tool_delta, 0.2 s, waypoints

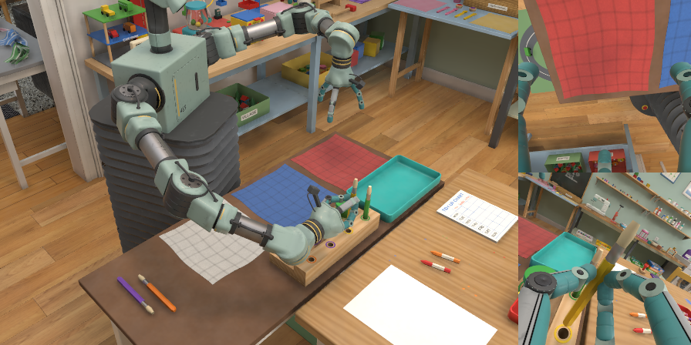R 239 842 1032, 72 0 70, 70 2 -72, 6, tips 0 -19 147, 4 5 145, -7 5 144. L 252 805 1480, 0 100 0, -39 0 -92, 142, tips 0 82 147, 71 -41 147, -71 -41 147. Base. Camera 1009, -1 59 81, 100 1 0

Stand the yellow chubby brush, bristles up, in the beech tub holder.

R497500500500500500494t500518491i483487486m515490489 L500500500500500500500 B500500500
